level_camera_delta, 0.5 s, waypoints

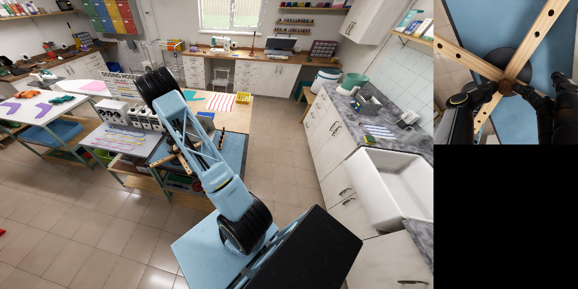R -305 842 727, -1 100 -1, 48 1 88, 27, tips 0 -27 176, 30 100 175, 0 23 178, -30 95 176. Base. Camera 947, 0 73 68, 100 0 0

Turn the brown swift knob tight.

R501499500500619500486t500512497i500500500m500484494r500500500 B500500500
